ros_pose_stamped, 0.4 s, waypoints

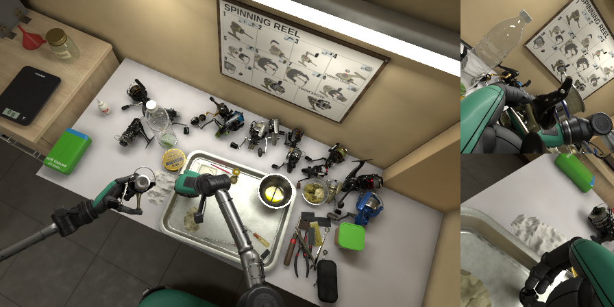R 580 135 36, 2 -1 -100, -3 100 -1, 8, tips 15 36 123, 23 57 124, 6 60 125, -10 42 56, -22 41 51. L 497 226 193, 20 -98 -5, -98 -20 -1, 75, tips 16 -1 125, 23 -94 125, 6 -88 125, -10 -43 55, -22 -42 51. Base. Camera 399 -78 1039, 34 12 -93, 35 -94 0
right_pose: {position: {x: 0.5795, y: 0.1354, z: 0.0362}, orientation: {x: -0.015, y: 1.000, z: -0.004, w: 0.008}}
right_gripper: {position: 0.0077}
right_thumb: {thumb_x: 0.0154, thumb_y: 0.0360, thumb_z: 0.1233}
right_index: {index_x: 0.0233, index_y: 0.0573, index_z: 0.1242}
right_middle: {middle_x: 0.0064, middle_y: 0.0601, middle_z: 0.1246}
right_ring: {ring_x: -0.0102, ring_y: 0.0424, ring_z: 0.0561}
right_little: {little_x: -0.0217, little_y: 0.0414, little_z: 0.0512}
left_pose: {position: {x: 0.4966, y: 0.2262, z: 0.1931}, orientation: {x: 0.560, y: -0.461, z: 0.536, w: 0.433}}
left_gripper: {position: 0.0749}
left_thumb: {thumb_x: 0.0155, thumb_y: -0.0013, thumb_z: 0.1247}
left_index: {index_x: 0.0233, index_y: -0.0941, index_z: 0.1250}
left_middle: {middle_x: 0.0055, middle_y: -0.0882, middle_z: 0.1253}
left_ring: {ring_x: -0.0096, ring_y: -0.0426, ring_z: 0.0545}
left_little: {little_x: -0.0218, little_y: -0.0419, little_z: 0.0505}
base: {forward: 0.0000, left: 0.0000, turn_left: 0.000}

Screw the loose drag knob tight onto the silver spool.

right_pose: {position: {x: 0.5789, y: 0.1353, z: 0.0559}, orientation: {x: -0.016, y: 1.000, z: -0.004, w: 0.007}}
right_gripper: {position: 0.0000}
right_thumb: {thumb_x: 0.0162, thumb_y: 0.0428, thumb_z: 0.1210}
right_index: {index_x: 0.0225, index_y: 0.0555, index_z: 0.1237}
right_middle: {middle_x: 0.0062, middle_y: 0.0562, middle_z: 0.1228}
right_ring: {ring_x: -0.0106, ring_y: 0.0430, ring_z: 0.0557}
right_little: {little_x: -0.0213, little_y: 0.0414, little_z: 0.0513}
left_pose: {position: {x: 0.4965, y: 0.2260, z: 0.1935}, orientation: {x: 0.560, y: -0.461, z: 0.537, w: 0.431}}
left_gripper: {position: 0.0599}
left_thumb: {thumb_x: 0.0188, thumb_y: -0.0399, thumb_z: 0.1208}
left_index: {index_x: 0.0214, index_y: -0.0661, index_z: 0.1242}
left_middle: {middle_x: 0.0052, middle_y: -0.0802, middle_z: 0.1249}
left_ring: {ring_x: -0.0100, ring_y: -0.0428, ring_z: 0.0556}
left_little: {little_x: -0.0215, little_y: -0.0419, little_z: 0.0506}
